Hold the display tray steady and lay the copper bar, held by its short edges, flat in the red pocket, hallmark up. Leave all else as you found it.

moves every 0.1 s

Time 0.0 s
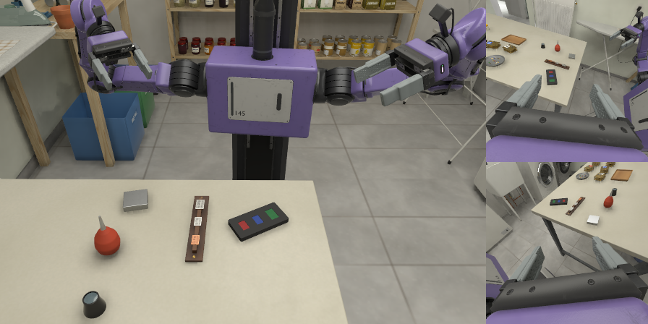C536 R429595460554553434423499436094e379631546 L556576413411540480478501598094e634601488

hold
R500498500 L500498500
R500493500e500493500 L500493500e500493500
R500485500e500485500 L500485500e500485500
R500477500e500477500 L500477500e500477500
R500470501e500471498 L500470501e499472499
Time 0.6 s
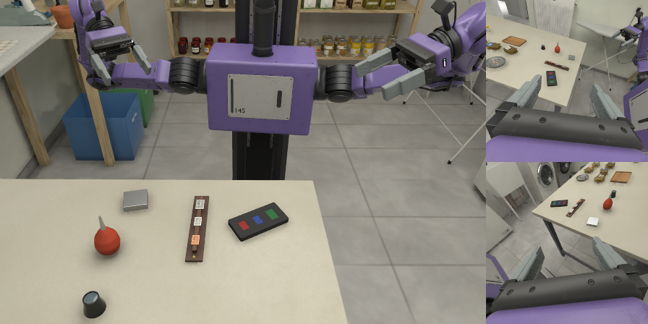C536 R429591460554552434423499436094e379627546 L556573413411540480478501598094e634597488

R500467500e499469497 L500467500e498470499
R500469500e499471498 L500469500e499472499
R500472500e500473499 L500472500e500473500
R500472500e500473500 L500472500e500472500
R500472500e500472500 L500472500e500472500
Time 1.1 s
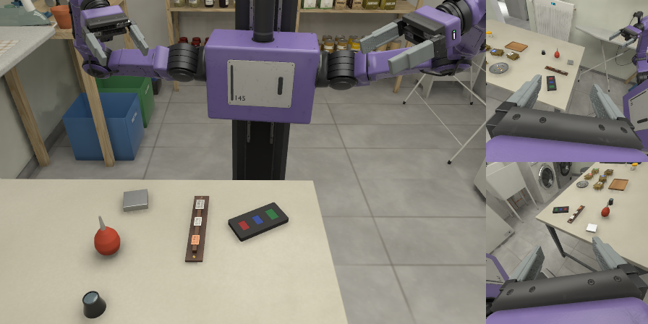C536 R429579460554553434423499436094e379615545 L556560414411540480478501598094e634586488

R500472500e500472500 L500472500e500472500
R500472500e500472500 L500472500e500472500
R500472500e500472500 L500472500e500472500
R500473500e500473501 L500473500e500473500
R500474500e500474501 L500474500e500473500
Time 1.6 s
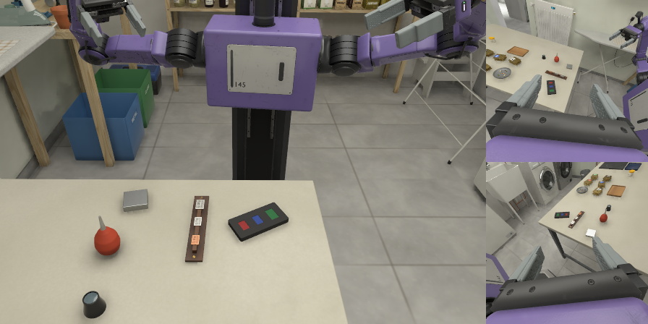C536 R429567460554553434423499436094e379604545 L556549414411540480478501598094e634574488

R500476500e500475502 L500476500e501474501
R500480500e501478504 L500480500e502476502
R500487500e501485503 L500487500
hold
hold
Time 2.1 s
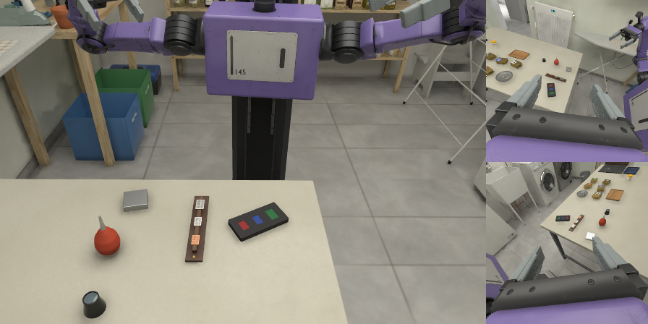C536 R429560460554553434423499436094e379596546 L556542414411540480478501598094e634566488

R500499500
hold
hold
R505507489501498501495 L495509498500498499491
R511516476502496503490 L490520495501496499481
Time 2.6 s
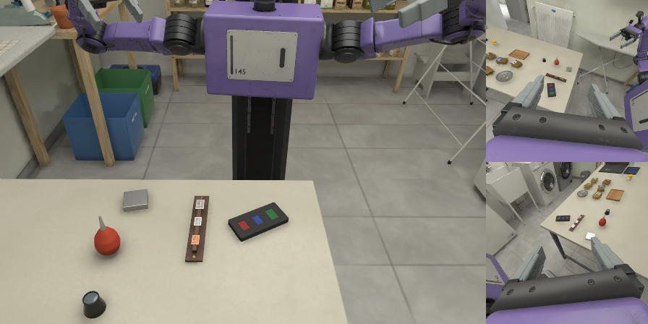C536 R429561459555553435424499435084e379596546 L555543413411540479477501597075e634566488

R518526461503493504500 L484534490501493498500
R523532452503491505495 L480541488502492498491
R525535447504490506500 L478546487502491498500
R526537445504490506495 L476548487502490497491
R526538444504490506500 L475550486502490497500
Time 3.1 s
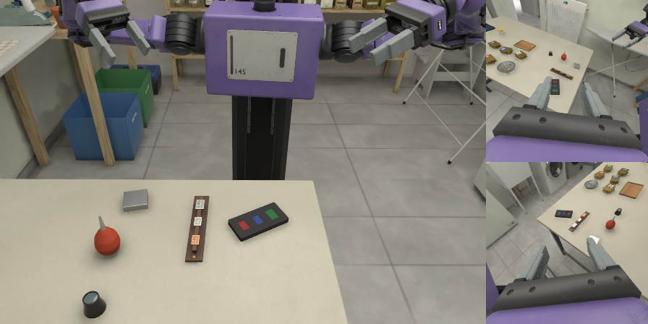C536 R438574439558561446433497425074e378587535 L547560409415544470466500594057e636570489

R526538444503490506495 L475550486501490497490
R526538444503490506500 L475551486501490497500
R526538444503490506495 L475551487502489497491
R526538443503490506500 L475551487502489497500
R526538443503490506495e522485439 L475551487502489497491
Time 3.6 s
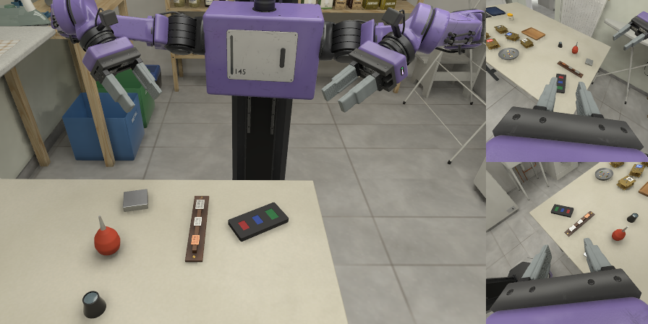C536 R447588419560568457444497417064e381576515 L537579404422548460454499589038e635571487

R526538443504490507500 L475551486502490497500
R526538444504489507495 L475551487501490497490
R526538444504490506500 L476550487502490497500
R526538444503490506496 L476550487501490497494
R526537444503490506500 L477547488502490498500
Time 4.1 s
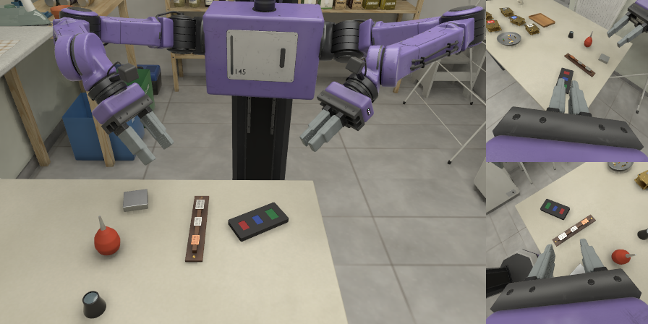C536 R457603396559575471458498409050e394572489 L527599398430552451442499581013e630567480

R525536445503490506500 L478546488501490498500
R523533448503491506500 L481541489501491498500
R521530454502492505500 L483536490501492498500
R517525462501493504500 L486529492501494498500
R514519471501495503500 L488524494501495498500
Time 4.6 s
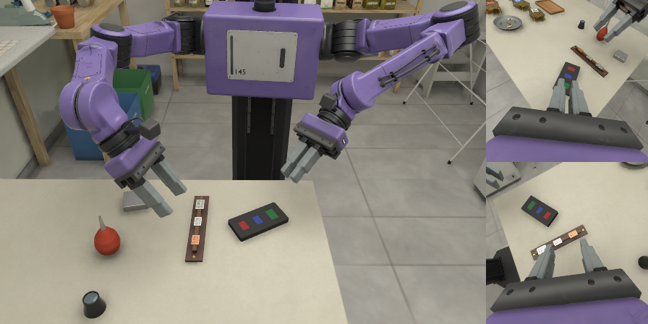C536 R466617374556581483471500404050e418576468 L519617394439555444432500574013e620563471

R509511482 L492515496
hold
hold
hold
hold
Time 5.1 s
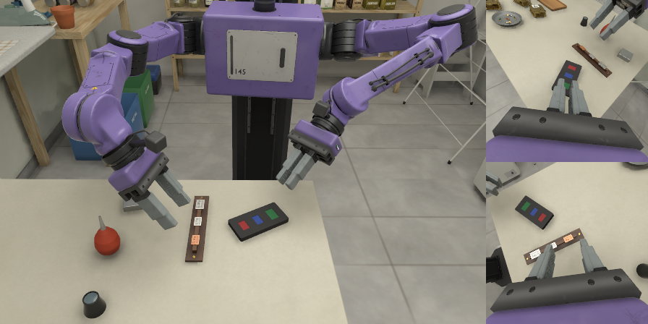C536 R468619371555582484473500404050e428579463 L517620393440556443431500572013e618564468

hold
R508506497500500500492 L495506494
R517512494500500500483 L489512488
R524518492 L483519483
R526521492 L482522481
R520522494 L486522485
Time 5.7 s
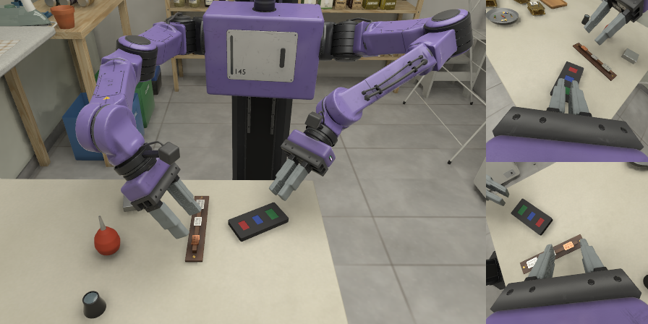C536 R474624369555582485473501404050e435582461 L513625389440556443431500572013e613567463

R514520496 L491520490
R507517498 L495517495
R504513499 L498514498
R501509499 L499511500
R500506500 L500509500
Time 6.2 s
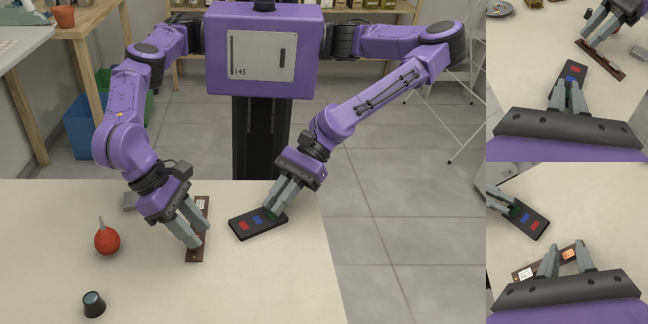C536 R477631368555582484472500404033e439585460 L510632386440556443431500572013e610571459

L500507500
hold
hold
R500501499
hold
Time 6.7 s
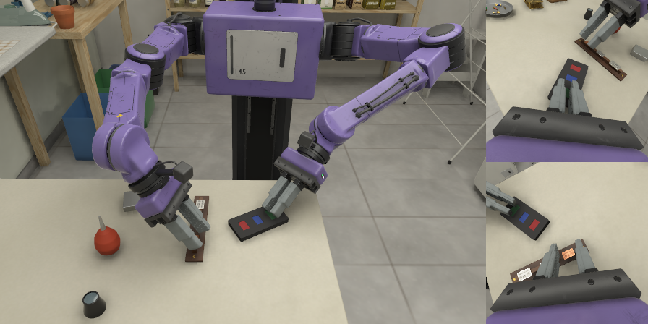C536 R477631368555582484472500404033e438586460 L510632386440555442431500572013e610573459

hold
R500501499
R500501499500500500486
hold
R500501499
hold
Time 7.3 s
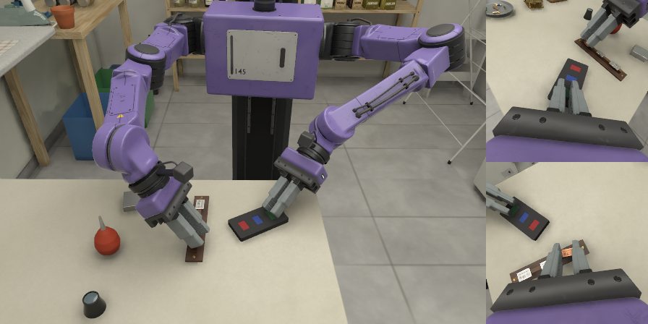C536 R477632368555582484472500404022e439586460 L510632386440555442431500572013e610573459

hold
R500498499 L500504503
R500495500500499500500 L498504506
R500488503500497501500 L497504510
R501481508500495502500 L497504512
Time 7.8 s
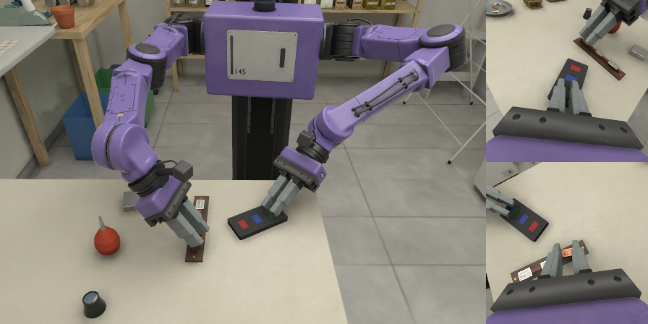C536 R477630368555582485473500404022e439585460 L510632387440555442431500572013e611573459

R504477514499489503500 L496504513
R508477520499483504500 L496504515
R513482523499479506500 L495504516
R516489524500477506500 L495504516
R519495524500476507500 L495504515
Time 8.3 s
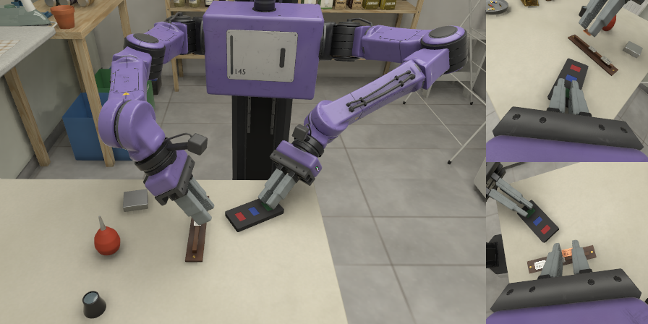C536 R481622375552585495495498400022e439580460 L508632393440555442431500572013e612574460

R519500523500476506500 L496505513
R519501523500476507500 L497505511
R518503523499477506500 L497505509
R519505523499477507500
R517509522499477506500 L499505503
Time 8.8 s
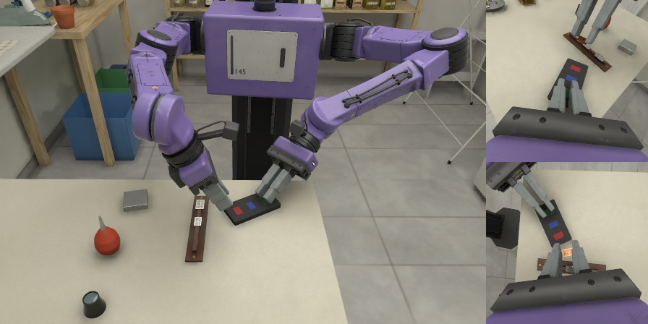C536 R488622383544589509525498403022e445578460 L507632397440555442431500572013e613575460

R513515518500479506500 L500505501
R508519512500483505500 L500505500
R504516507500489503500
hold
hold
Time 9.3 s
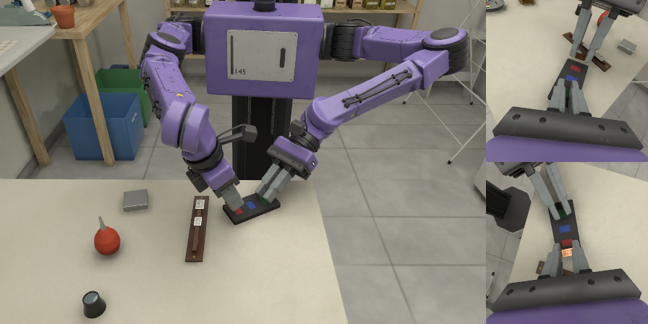C536 R492628389534592519548500412022e450579460 L507632397440555442431500572013e613575460

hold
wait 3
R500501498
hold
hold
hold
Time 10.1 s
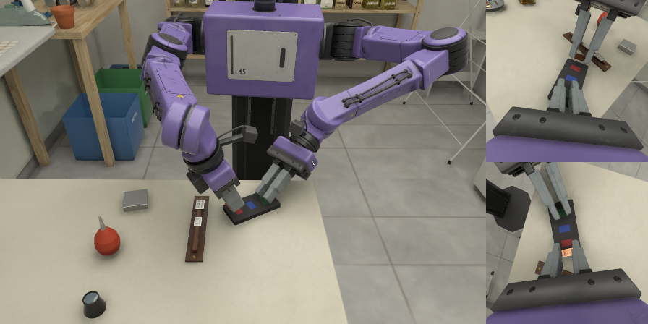C536 R492628389534592519549500413022e451580459 L507632397440555442431500572013e613575460

hold
R504504502501501496500
R508508504502502492500
R510511505503503490500
R509511504503503490500
R506509502
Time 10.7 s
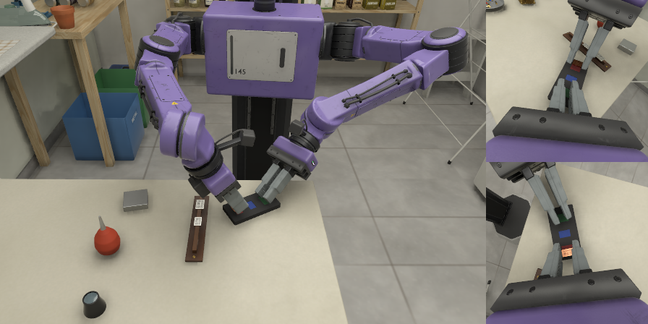C536 R495631390542589520547498412022e446581459 L507632397440555442431500572013e613575460

R503507501
R501504500500501498500
R500503501
R499502501502500501500
R500502500503500502500
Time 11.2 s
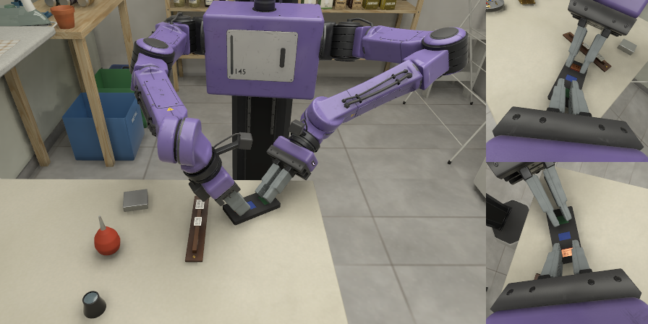C536 R496633391546586520545497411022e444582459 L507632397440555442431500572013e613575460

R501502500
R503502500502500501500
hold
hold
R501501499
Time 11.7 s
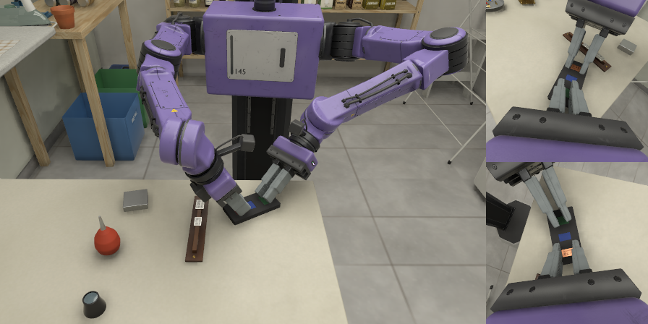C536 R496633391545587522545500411022e448583459 L507632397440555442431500572013e613575460

hold
hold
hold
R500501499501500499510
R500500499502500497507
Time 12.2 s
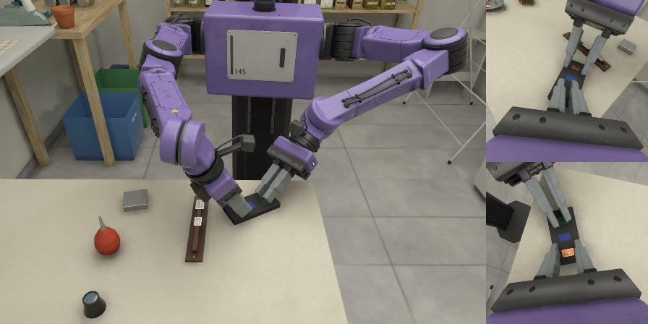C536 R496633391545586523545500411032e448583459 L507632397440555442431500572013e613575460

R500500499502500496500
R500500499502500495500
R500500499503500495500
R499499499503500495500
R500497499
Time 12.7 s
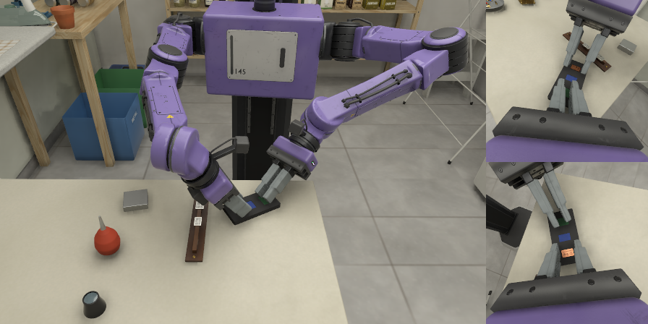C536 R496633391550583526545500411029e451586459 L507632397440555442431500572013e613575460

R499493500501500498500
R498484504
R494474508500500500503
R488464511
R482458511500500500513
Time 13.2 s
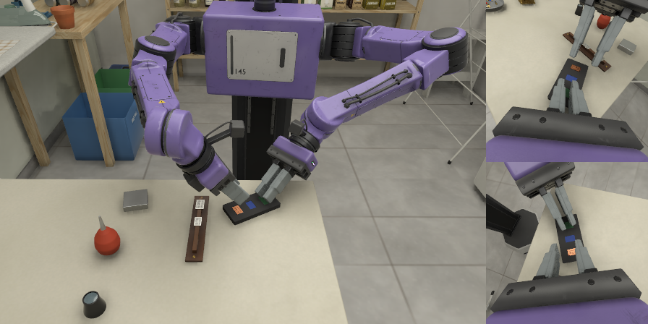C536 R494624393551582526545500411045e444581460 L507632397440555442431500572013e613575460

R477458509
R475463506501500499514
R477470504
R481477502
R488486501
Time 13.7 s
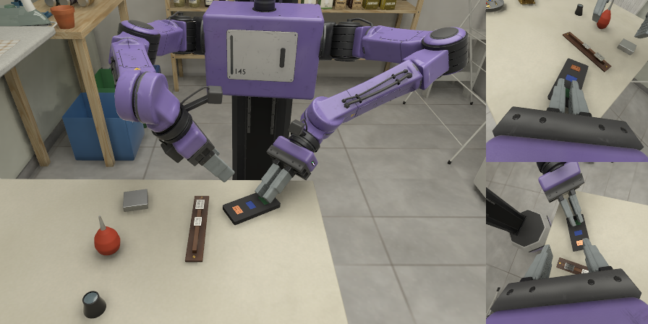C536 R486611396552581526545500411060e436573462 L507632397440555442431500572013e613575460

hold
hold
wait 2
L503505493
R500500499 L505505486
L508504476
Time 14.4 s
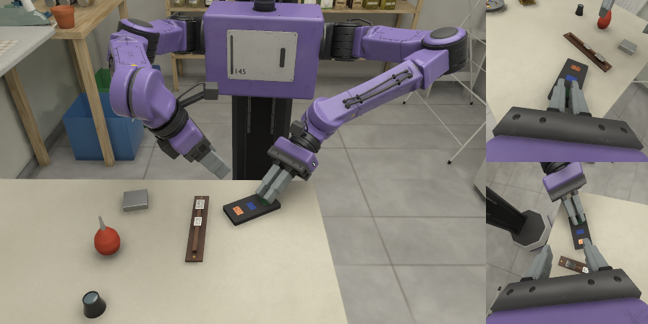C536 R484609396552581526545500411060e435572462 L508632395440555442431500572013e613575460

L509504472
L510505472
L508505477
hold
L503504494
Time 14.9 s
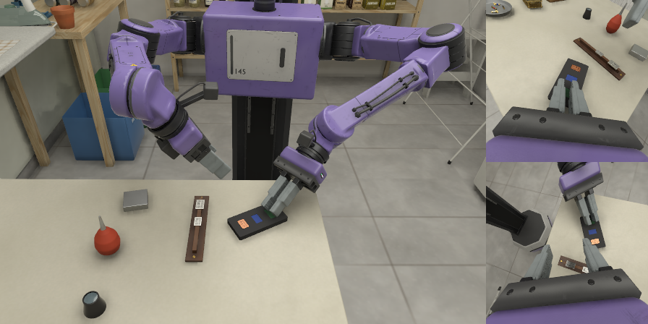C536 R484609396552581526545500411060e436572462 L510632386440555443431500572013e610573459

L501500498
L501494499
L502483500
L503470503500500500503
L509459510
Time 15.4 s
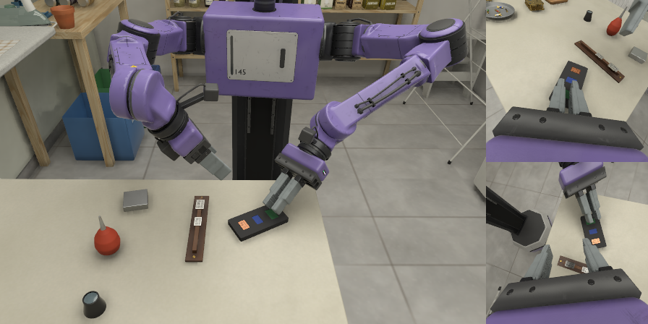C536 R484609396552581527545500411060e436572462 L511628386440556443431500572015e610569460

L516455517500500500518
L521458522
L523465524500500500517
L521473522
L517479518
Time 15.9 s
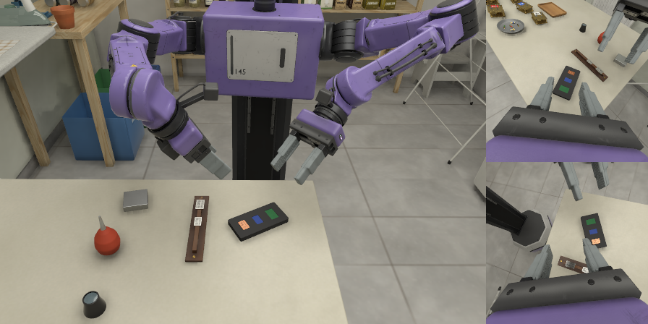C536 R484609396552581526545500411060e436572462 L518612394440555442431500572050e619560471

L511487511
hold
hold
hold
hold
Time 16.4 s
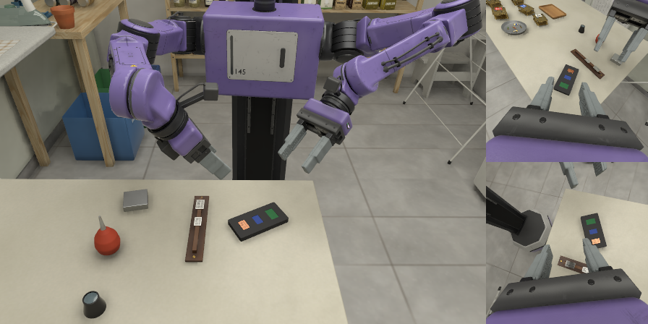C536 R484609396552581526545500411060e435572462 L521609396440556442431500572050e622560474

hold
hold
hold
hold
hold
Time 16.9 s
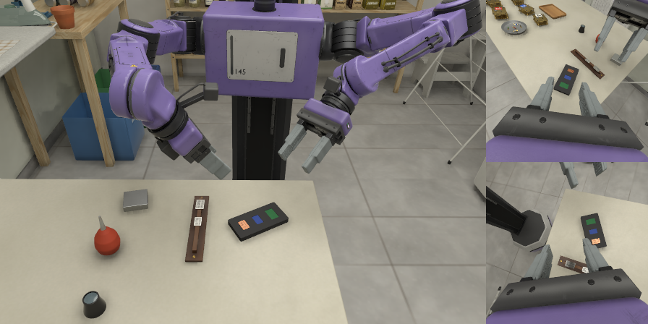C536 R484609396552581526545500411060e435572462 L521609396440556442431500572050e622560474

hold
hold
hold
hold
hold
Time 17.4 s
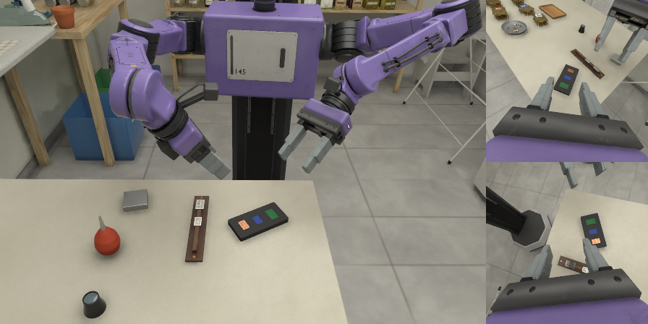C536 R484609396552581526545500411060e435572462 L521609396440556442431500572050e622560474

done
